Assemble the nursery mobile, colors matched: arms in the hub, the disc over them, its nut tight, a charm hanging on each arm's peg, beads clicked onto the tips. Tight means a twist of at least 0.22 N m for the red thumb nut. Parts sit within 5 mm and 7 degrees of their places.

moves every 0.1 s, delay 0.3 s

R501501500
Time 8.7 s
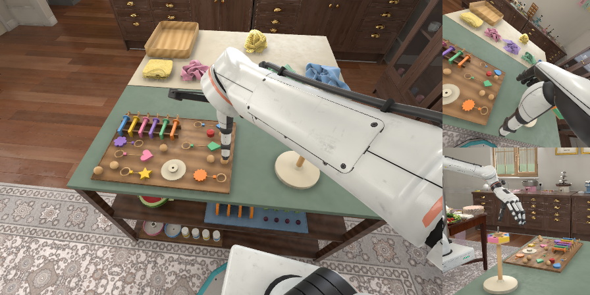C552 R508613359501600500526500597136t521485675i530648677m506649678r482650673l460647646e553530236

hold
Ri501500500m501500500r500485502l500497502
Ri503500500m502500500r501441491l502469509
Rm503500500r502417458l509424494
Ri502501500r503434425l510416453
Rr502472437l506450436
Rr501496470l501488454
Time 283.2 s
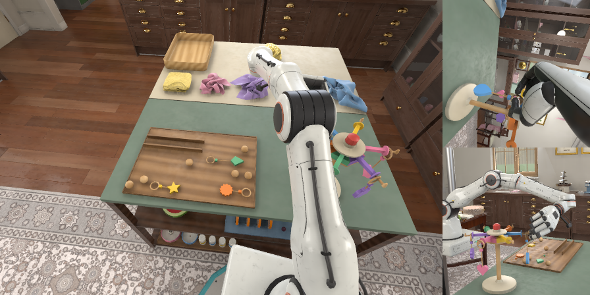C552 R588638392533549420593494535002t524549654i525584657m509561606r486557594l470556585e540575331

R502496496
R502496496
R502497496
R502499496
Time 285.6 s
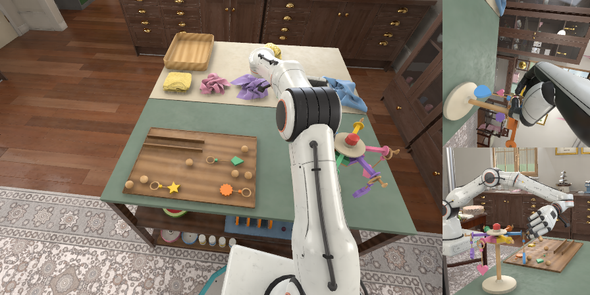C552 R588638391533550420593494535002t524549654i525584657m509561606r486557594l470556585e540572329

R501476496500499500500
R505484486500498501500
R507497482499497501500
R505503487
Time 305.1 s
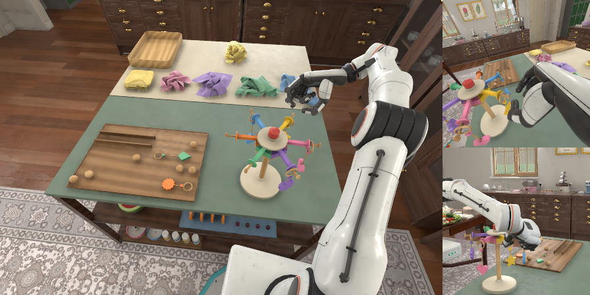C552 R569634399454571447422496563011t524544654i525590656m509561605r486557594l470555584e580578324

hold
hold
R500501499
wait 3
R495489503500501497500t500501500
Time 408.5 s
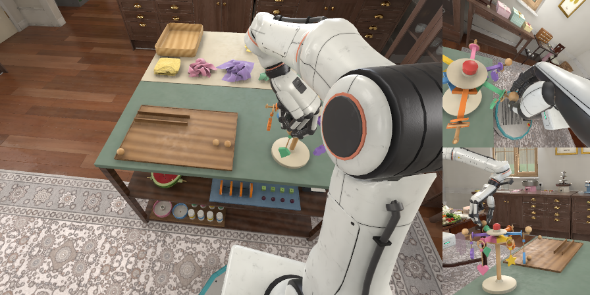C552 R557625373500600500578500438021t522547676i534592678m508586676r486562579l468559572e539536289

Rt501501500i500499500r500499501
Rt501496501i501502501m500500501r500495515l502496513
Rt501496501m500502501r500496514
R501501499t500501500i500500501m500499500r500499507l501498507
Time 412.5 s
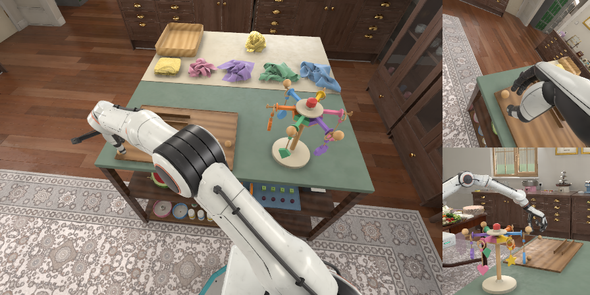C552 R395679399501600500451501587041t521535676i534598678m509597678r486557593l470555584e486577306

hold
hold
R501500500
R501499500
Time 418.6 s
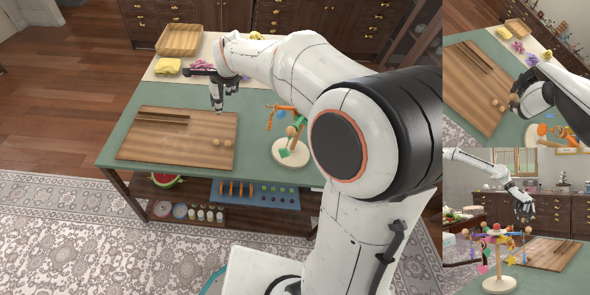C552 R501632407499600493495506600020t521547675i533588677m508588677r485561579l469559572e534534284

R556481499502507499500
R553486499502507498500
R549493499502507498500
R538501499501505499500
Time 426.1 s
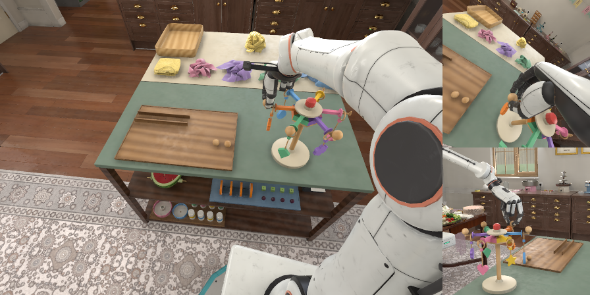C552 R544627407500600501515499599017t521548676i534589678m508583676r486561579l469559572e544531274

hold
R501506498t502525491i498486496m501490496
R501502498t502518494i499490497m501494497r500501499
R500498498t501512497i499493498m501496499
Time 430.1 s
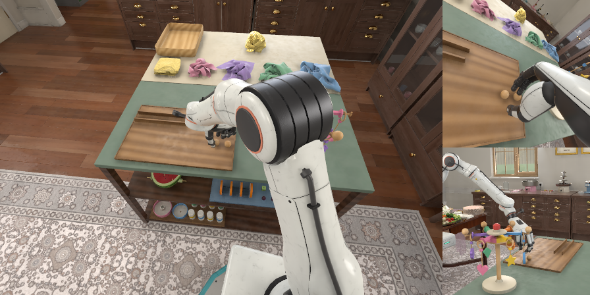C552 R496680407500600500551501586041t521535677i534598678m509598678r486557594l470555585e519549304

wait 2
R500509508
R499518517
R499524517500500499500
R500523512
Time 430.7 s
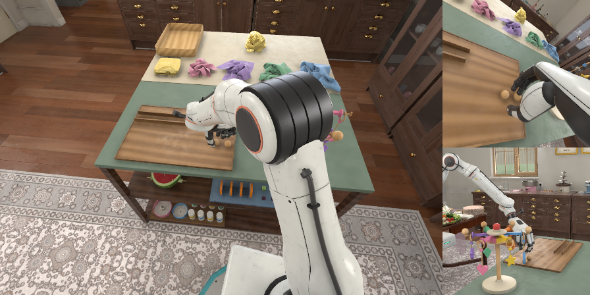C552 R496680407500600500551500586041t521535677i534598678m509598678r486557594l470555585e519549304

R501520505
R501516501
R501509499
hold
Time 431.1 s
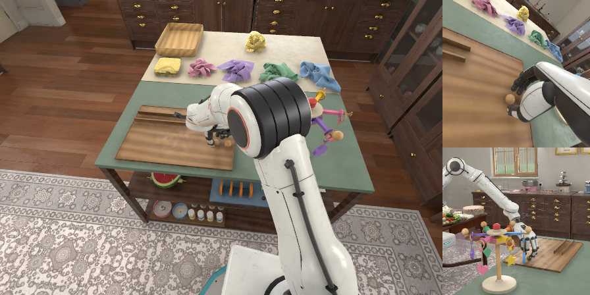C552 R496688413501600499551500586041t521535677i534598678m509598678r486557594l470555585e516557312

R501501499
hold
Rt500504500i500498500m500497500
Rt500507500i500493500m500492500
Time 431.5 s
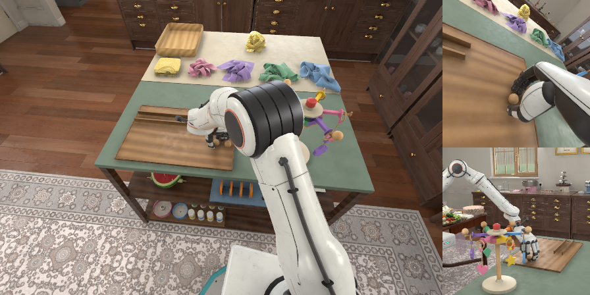C552 R496693414500600500551500586041t521535677i534598678m509598678r486557594l470555585e515559314

Ri500489500m500490500
Rt500506500i500496500m500495500
Rt500505500i500496500m500497500
Rt500505500
Rt501505498m500497499
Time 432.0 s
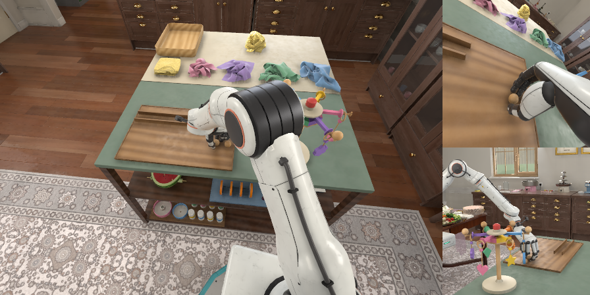C552 R496693414500600500551500586030t521540677i534591678m509590678r486557594l470555585e515559314

Rt501513496i499495498m500494498r500501496l500501497
Rt502519494i498491497m500492496r500500496l501501496
Rm500492497r500500496l501501496
Rt502518495i498491497r500500496l501501496
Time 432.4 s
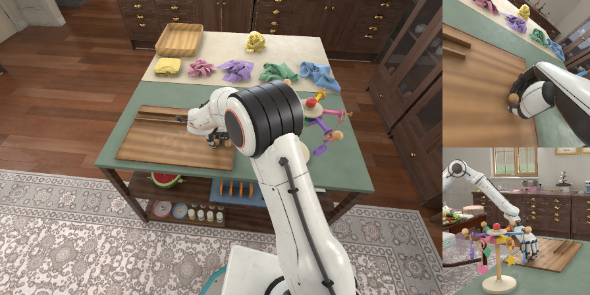C552 R496693414500600500551500586025t521542677i534588678m509587678r486557594l470555585e515559314

Rt501519495i498490497m499492497r500500496
Rr500501496l500501497
Rt501517495i498491497r500501496l500501497
R501498499t501516495m500493497r500501496l500501497
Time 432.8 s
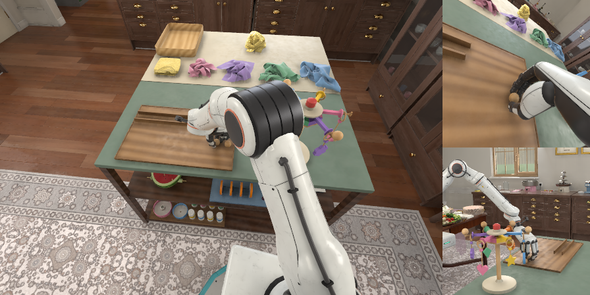C552 R496693414500600500551500586021t522545676i534588678m509586677r486557589l470556580e515559314

R501494499t501515496i499492498r500501496l500501497
R500483499m500494498l500501497
R501472499r499502498l500501498
R505460503500500502500t501514496
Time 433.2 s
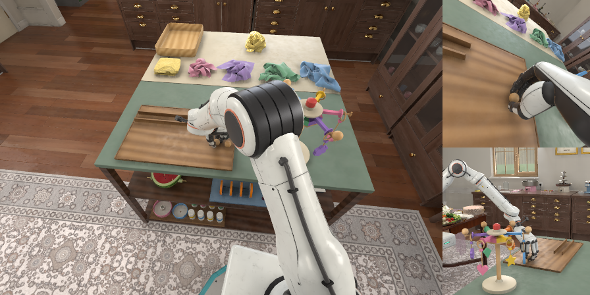C552 R496693414500600500551500586021t521545676i533588677m508586677r486558583l470558575e515559313

R510454508499501504500t501513497r499502499
R518451515498502506500t501512497i498493498m500495498
R525453519498502508500r500501499
R530455521498502509500t501511497i499494498
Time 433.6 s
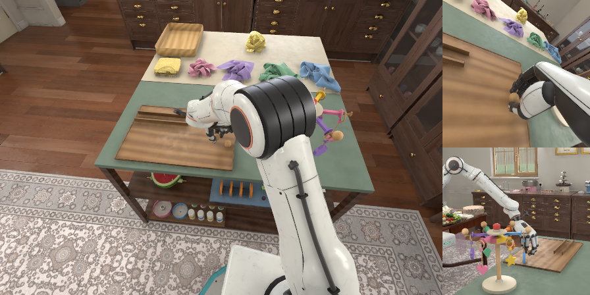C552 R497681415499600500551500586021t521545676i534588678m508586677r486560580l469559572e518553309

R534455520498502510500m500496498
R536457516498501510500t500511497
R539457512499500510500
R541459507500499509500
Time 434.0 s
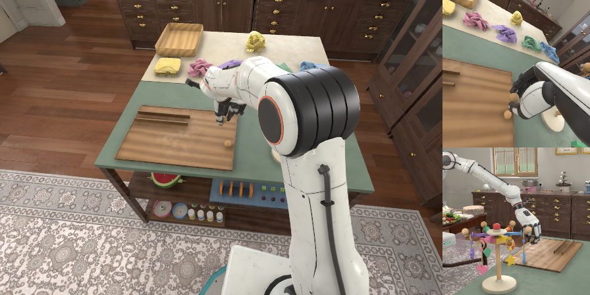C552 R506660422489599498553508584021t521544676i534588678m509586677r486561580l469559572e527547305

R543459503500497508500
R544461497500495506500t501512497i499493498m500495498
R545464493501492504500
R547467490501489502500
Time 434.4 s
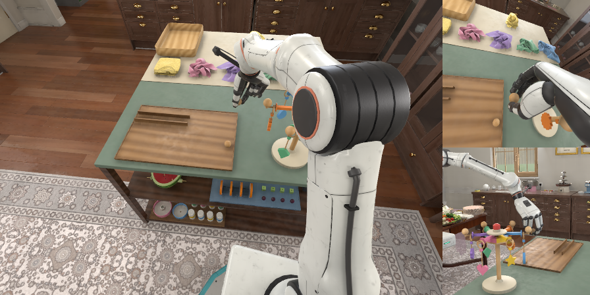C552 R522642428475597496552517584021t521545676i534588678m509586677r486561579l469559572e537543301

R548469488501486500500
R548473489502484498500
R550476490503481496500
R552480492503479494500
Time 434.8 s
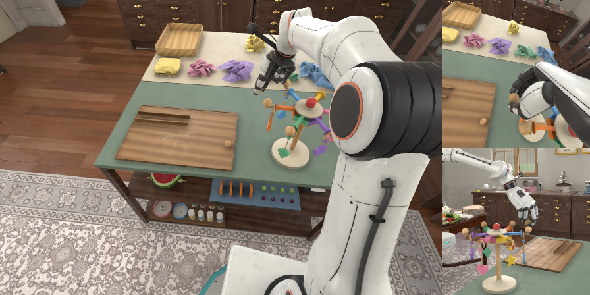C552 R541626425469595494541519589021t521545676i534588678m509586677r486561579l469559572e546539296

R553483496504477493500
R554488501505476492500
R555493505507475492500
R554500509508475492500
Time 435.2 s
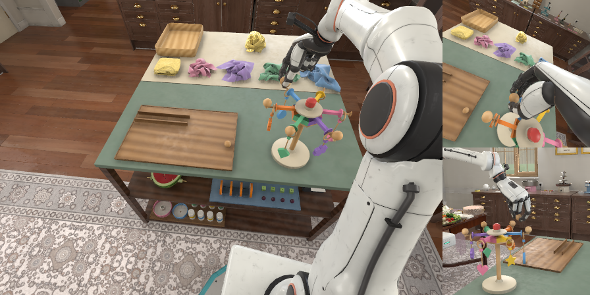C552 R563615421477597490515514598021t521545676i534588678m509586677r486561579l469559572e553539294

R553506513508476493500
R545514515506479494500
R535521514505484496500
R522522509504490498500
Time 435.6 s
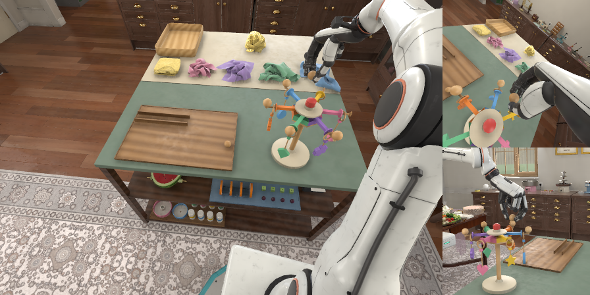C552 R587611423492599493480505598021t521545676i534588678m509586677r486561579l469559572e563545300

R511519504502495499500
R503510501
R500504500
hold
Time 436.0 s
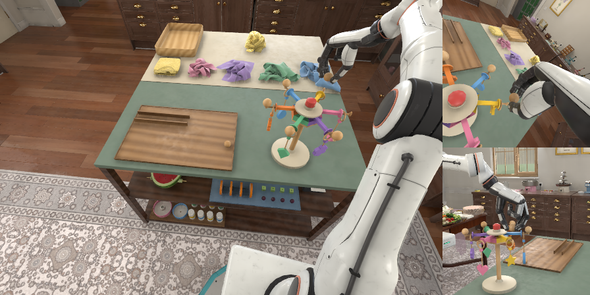C552 R603619429499600499456500590021t521545676i534588678m509586677r486561579l469559572e574557310

hold
hold
hold
R499501498
hold
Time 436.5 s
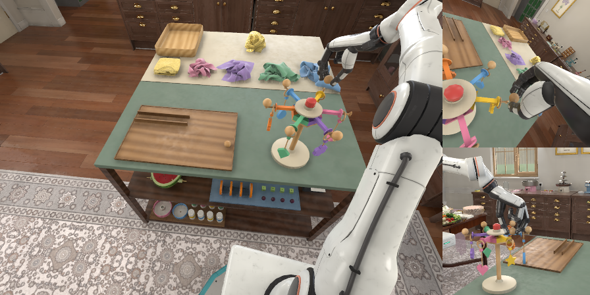C552 R604621430500600500455500589021t521545676i534588678m509586677r486561579l469559572e575558311

R499501499
Rt502511497i498493498
hold
Rt502514496i498492498m500494498
Rt503523493i498487496m500490496
Rt503524492
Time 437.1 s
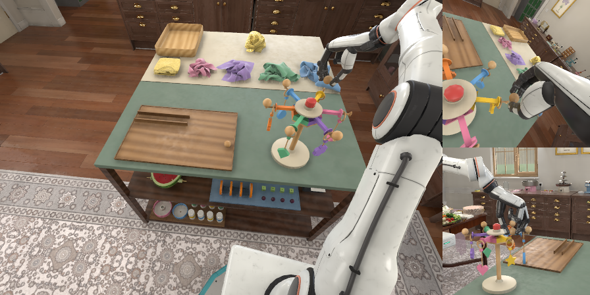C552 R604621430500600500455500589021t521545676i534588678m509586677r486561579l469559572e574558311

Rt503525492i498486495m499489495
Rt502524493m499489496
Ri497486496
hold
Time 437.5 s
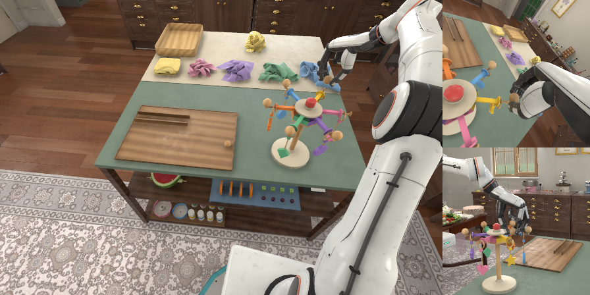C552 R604621430500600500455500589020t521545676i534588678m509585677r486561579l469559572e574558311

Rt502522493i497488496m500490496
Rt502520494i498488496m500491497
Rt502518495i498489497m500492497
Rt501517495i498490497
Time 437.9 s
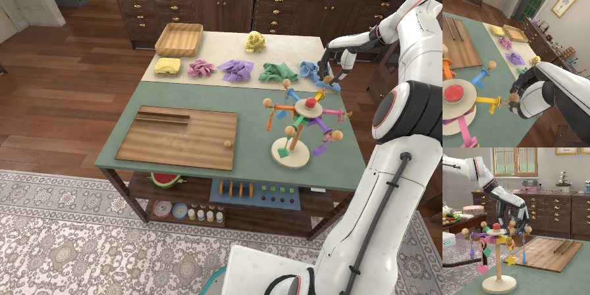C552 R604621430500600500455500589020t521545676i534587678m508585677r486561579l469559572e574558311

Rt501516495m500493497
Rt501515496i498491497
hold
R499501498t501515496m500494498
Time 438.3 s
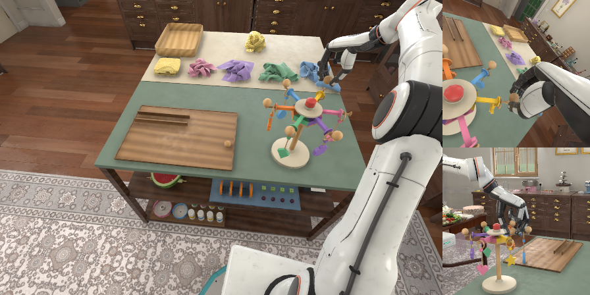C552 R604621430500600500455500589020t521545677i534587678m508585678r486561579l469559572e574558311

R499508496501500499500
R499514494
R499512496
R501508500t501514496
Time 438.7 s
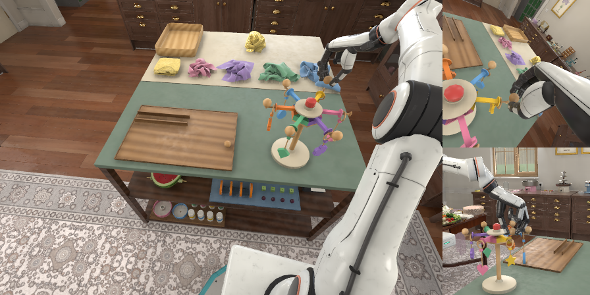C552 R604621430500600500455500589020t521545677i534587678m508585677r486561579l469559572e574558311

R501506502
R500505501
R499503500
R499502498
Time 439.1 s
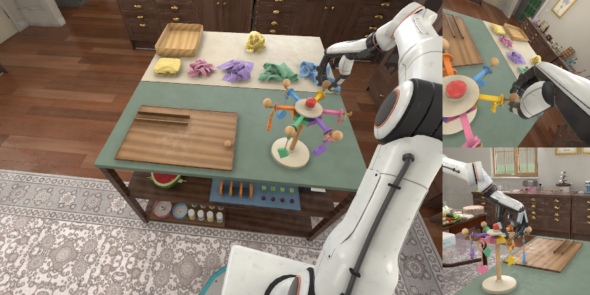C552 R604626429501600501454500589020t521545677i534587678m508585678r486561579l469559572e574556310

R500502498
hold
hold
hold
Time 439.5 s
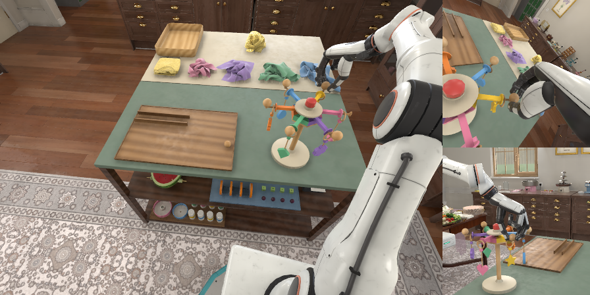C552 R604628429501600500454500589020t521544677i534587678m508585678r486561579l469559572e574557311

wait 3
Rt500507498i499496499m500497499
R499501499t501500500i500499500m500499500
Rt500499500i500501500m500501500
Rt500499500i500502500m500502500
Rt500499500i500502500m500503500
Rt500498500i500502500
Rm500502500
Rt500499500m500502500r500499501l500499501
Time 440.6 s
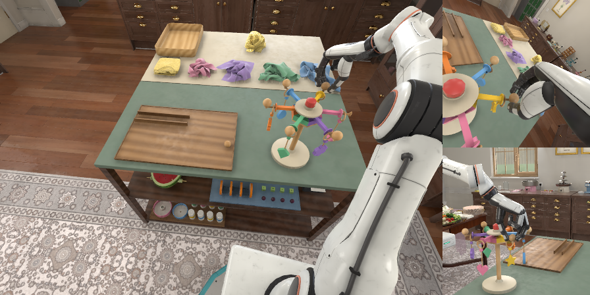C552 R604628429501600500454500589024t521542677i534588678m508586678r486561579l469559572e574557310

R500499498t500501500r500498506l501498505
R500497498m501502500r500498505l500498504
R500496499r500498509l501498507
Rl501500505
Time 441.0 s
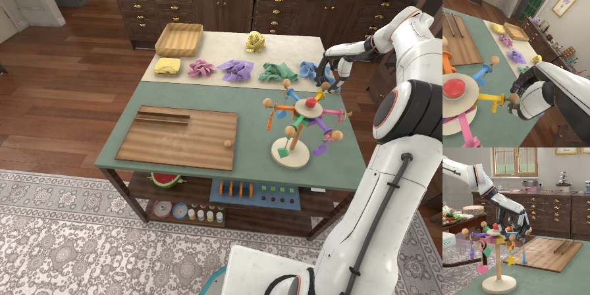C552 R604628429501600500454500589028t521541677i534591678m508589678r486561580l469559572e574557311

Rr500499506l501500504
Rl500500502
Rr500500503l500500502
Rt500506500i500495500m500495500l501499503
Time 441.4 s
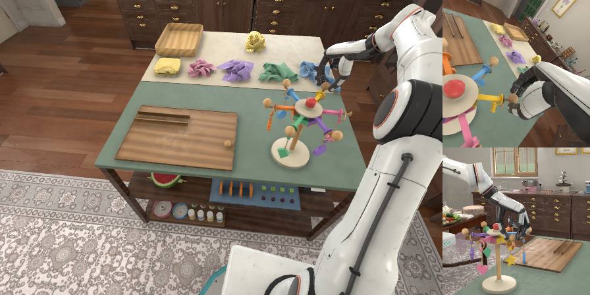C552 R604627429501600500454500589028t521542677i534591678m509591678r486557590l469556580e574557310

hold
Rt500502500i499498500m500495500
Rt501508498i499496499m500497499r500500499
Rt502522493i498490497m499491496r500500496l500500497
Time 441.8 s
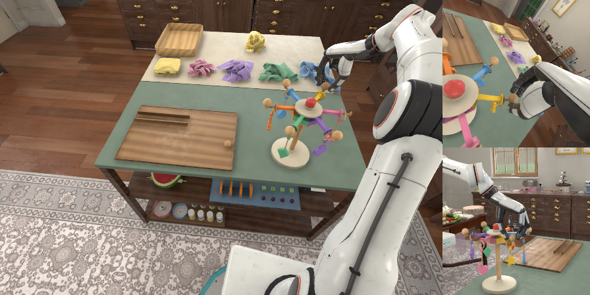C552 R604627429501600500454500589026t521543677i534590678m509590678r486557594l469556584e574557310

Rt503533488i497484494m499486493l501500496
Rt503530489r500500496l501501496
Ri497484495m500486494r500500496l501501496
Rt503529489r500500496
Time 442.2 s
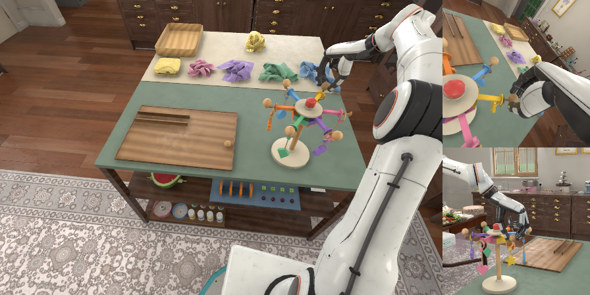C552 R604627429501600500454500589021t522545677i534588678m509588678r486557593l470556584e574557310

Rt502530489r500501496l500501497
Rt502529490r500501496l500501497
R500501499
R500502499t502527491i498485495r499501496l500501497
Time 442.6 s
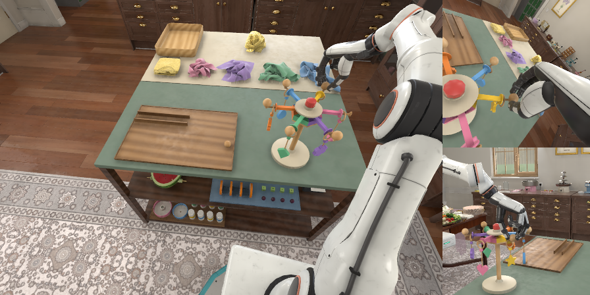C552 R604627429501600500454500589019t522547676i534587678m508587678r486557587l470557578e574557310

R500504499t502526491i498486495m500487494l500501497
R500505499t501525492i497488496r500501497
R499506498i497488496m500488495r500502498l500501499
R500508498t501525492
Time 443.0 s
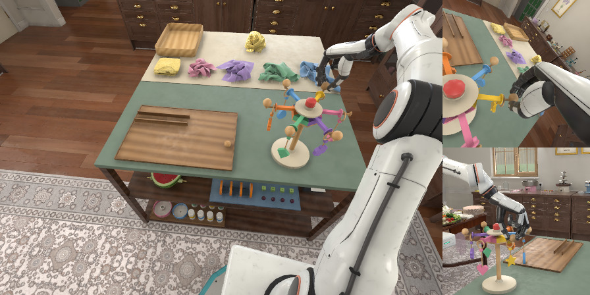C552 R604627429501600500454500589018t522547676i534586678m508587678r486558583l470558575e574557311

R500511499r499502499
R500512499t502524492i497488496
Rm500489495
hold
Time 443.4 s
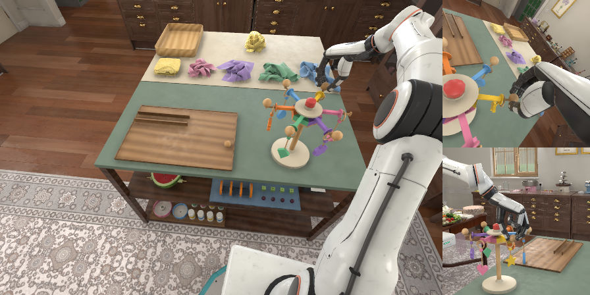C552 R604627430500600501455499589019t521546676i534586678m509587678r486560580l469559573e574557311

hold
R500506498t501513496i499494498m500494498
R500501498t500499500i500499500m500499500
R500498498i499500500m500499500
R500495498t500501500i499500500m500499500
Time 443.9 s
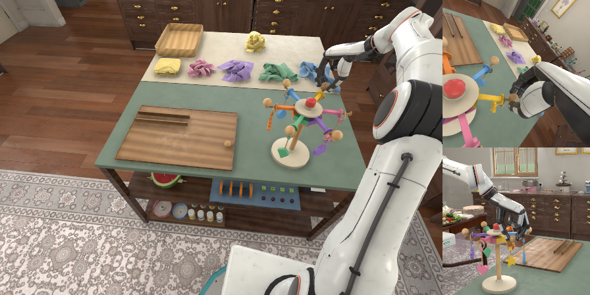C552 R604628430500600501455499589019t521546676i534586678m509587677r485561579l469560572e574557311

R500492498
R500491498
R500491499
R500493499r500499502l500499502
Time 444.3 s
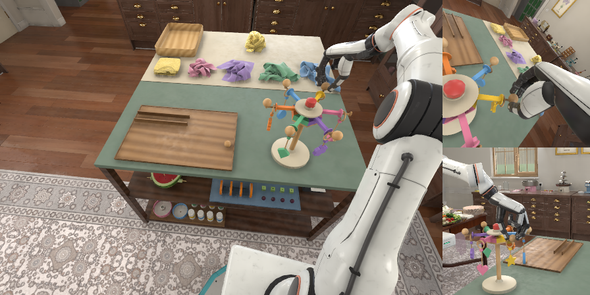C552 R604627429501600500454500589022t521544677i534587678m509587678r485561579l469560572e574557310

R499497499r501495505l501497507
Rr500498508l501498505
Rr500499505l502497505
Rr500500503l501498504
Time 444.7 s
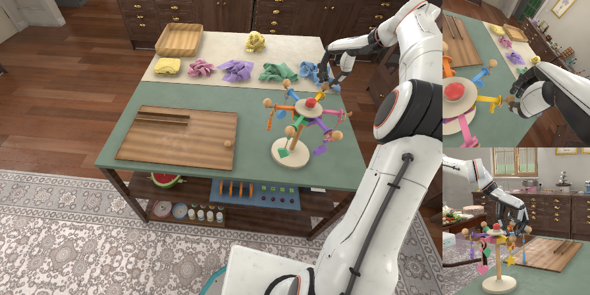C552 R604623429501600501455500589020t521546677i534587678m509586678r485560580l468559573e574557310

R500498499t500497500i500503500m500503500r500500503l501498504
R499485499t500492500i500508500m500509500r500500503
R494473499500501500500t500490500i500510500m500511500r500500503l500500502
R476468499498506500500r500500503l500501502
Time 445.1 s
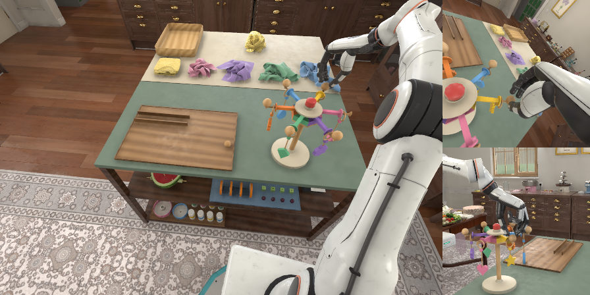C552 R604623429501600500455500589020t521546677i534587678m509586678r486557588l470555580e574557310

R457473501495510499500r500500503
R443486503495512497500
R437500504495513496500
R435511504496513495500
